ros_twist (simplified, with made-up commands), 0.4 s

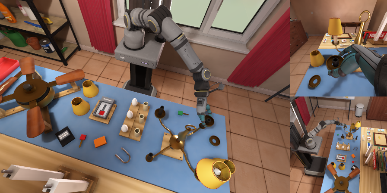R 479 512 936, 28 64 -72, 92 -39 1, 35, tips 14 7 105, 13 71 106, 5 38 52. Base. Camera 818 262 1511, -54 -10 -83, -28 96 6

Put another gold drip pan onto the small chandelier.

twist: {linear: {x: 0.001, y: 0.000, z: -0.084}, angular: {x: -0.04, y: 0.00, z: 0.00}}
gripper: {position: 0.019}
thumb: {thumb_x: 0.000, thumb_y: 0.000, thumb_z: 0.000}
index: {index_x: 0.000, index_y: 0.000, index_z: 0.000}
middle: {middle_x: 0.000, middle_y: 0.000, middle_z: 0.000}
cmd_vel: {linear: {x: 0.000, y: 0.000}, angular: {z: 0.000}}
